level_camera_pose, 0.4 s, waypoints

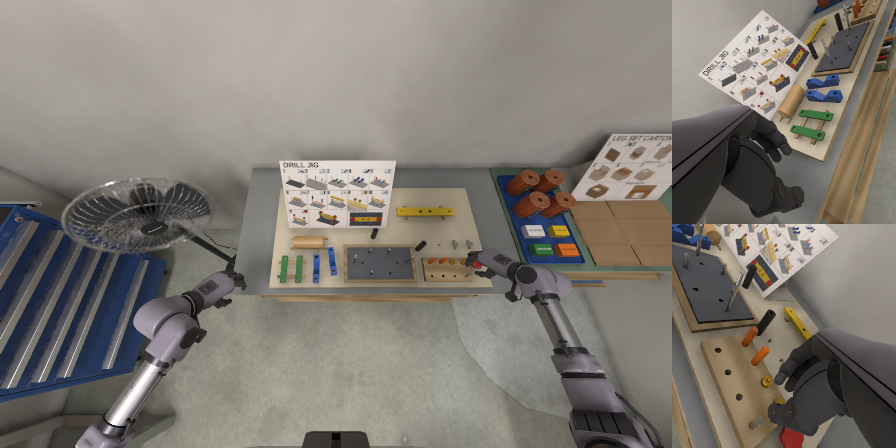R 496 804 186, 0 100 0, -52 0 85, 22, tips 15 28 124, 22 66 126, 5 66 125, -11 40 66, -27 38 59. L -320 741 90, 0 100 0, -57 0 -82, 39, tips 15 -20 125, 23 -74 125, 5 -75 125, -13 -75 122, -34 -75 110. Base. Head 0 66. Camera 928, 0 91 41, 100 0 0
R624701296500600500448500585022t500500500i500500500m500500500r500500500l500500500 L420685273500600500443500418039t500500500i500500500m500500500r500500500l500500500 B500500500 E500500

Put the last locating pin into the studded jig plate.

R628706294500600500450500587022i500499500r500500499 L420685273500600500443500418040t500501500
